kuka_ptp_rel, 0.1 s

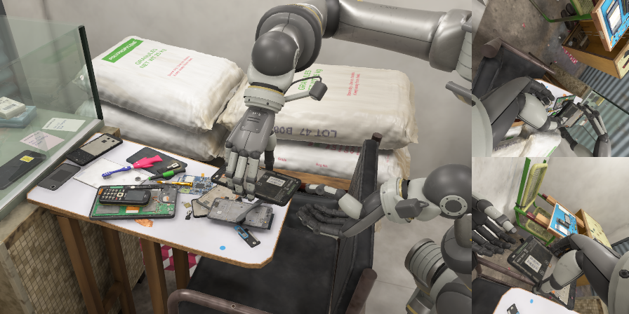R joints 125 73 -83 116 88 -57 12, 669 -244 217, -4 6 -100, 84 55 0, 64, tips 13 0 105, 18 77 106, 3 77 105, -11 77 102, -22 74 92. L joints 59 -4 -44 122 13 -80 173, 625 -168 210, 54 -84 10, -19 -1 98, 34, tips 13 -16 105, 18 -62 105, 4 -63 105, -10 -63 102, -23 -65 92. Torso joints 98. Camera 958 218 644, -39 -72 -57, -88 47 0

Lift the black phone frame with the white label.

R: PTP_REL {A1 0.15, A2 -0.27, A3 -0.01, A4 1.17, A5 -1.53, A6 -0.46, A7 1.67}
R: GRIP(49.6)
R: SET_thumb({thumb_x 0.0, thumb_y 1.0, thumb_z 0.0})
L: GRIP(34.1)
